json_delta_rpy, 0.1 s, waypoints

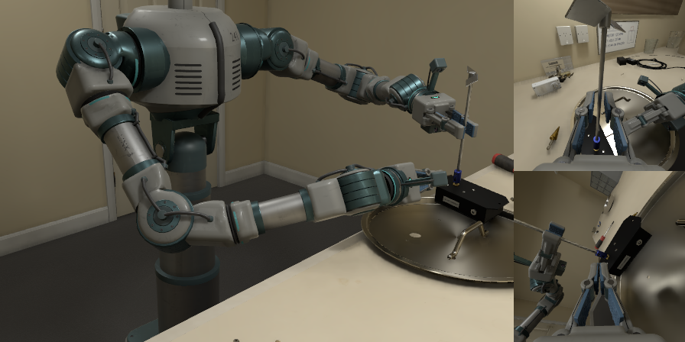R 513 225 80, 11 99 -9, 43 -13 -89, 1. L 531 280 171, 87 -47 -14, -48 -87 -9, 16. Base. Camera 964 -669 414, -69 65 -33, 68 73 2

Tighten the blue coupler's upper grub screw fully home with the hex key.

{"right": {"position": {"x": 0.7, "y": 1.2, "z": -0.7}, "rotation": {"roll": -4.1, "pitch": -28.2, "yaw": 3.4}, "grip": 0.00}, "left": {"position": {"x": -0.1, "y": 0.2, "z": -0.3}, "rotation": {"roll": -0.2, "pitch": 0.3, "yaw": 0.1}, "grip": 0.02}}
